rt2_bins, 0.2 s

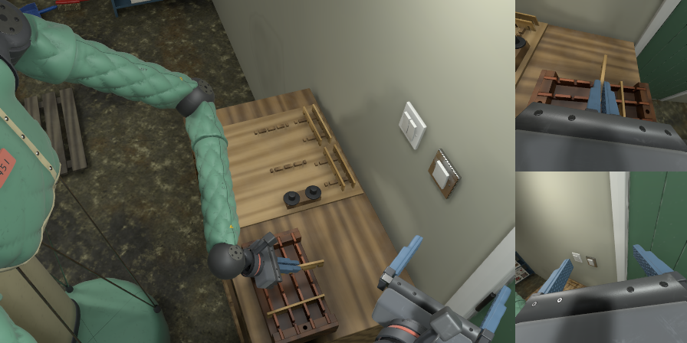R 879 -308 691, 65 75 -12, 76 -65 7, 110. L 718 -45 128, 81 17 -57, 20 -98 0, 4. Camera 612 -566 1285, 1 58 -81, 100 -2 0

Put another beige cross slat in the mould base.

0 128 128 128 128 128 128 0 125 109 116 128 129 141 254
